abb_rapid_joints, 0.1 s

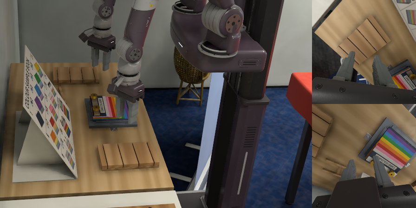R joints -13 27 42 93 0 17 148, 404 -107 150, 1 0 -100, -71 70 0, 40. L joints 20 24 38 102 -1 17 -159, 369 300 168, -1 0 -100, 63 -77 -1, 40. Torso joints 830. Base. Camera 628 1668 996, -22 -85 -49, -98 20 9
T_ROB_R: MoveAbsJ [-13.2,27.0,41.7,93.3,0.4,17.5,147.5], vmax, fine, tool0;
T_ROB_R: g_MoveTo 40.3;
T_ROB_L: MoveAbsJ [19.6,24.1,37.7,102.2,-1.0,16.6,-159.5], vmax, fine, tool0;
T_ROB_L: g_MoveTo 40.3;
Set_torso [830.0];
Set_base [0.0,0.0,0.0];

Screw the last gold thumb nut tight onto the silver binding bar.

T_ROB_R: MoveAbsJ [-9.9,22.6,41.9,97.3,-0.3,18.2,144.9], vmax, fine, tool0;
T_ROB_L: MoveAbsJ [19.6,24.1,37.7,102.1,-1.1,16.6,-159.3], vmax, fine, tool0;
Set_base [-0.1,0.0,0.0];
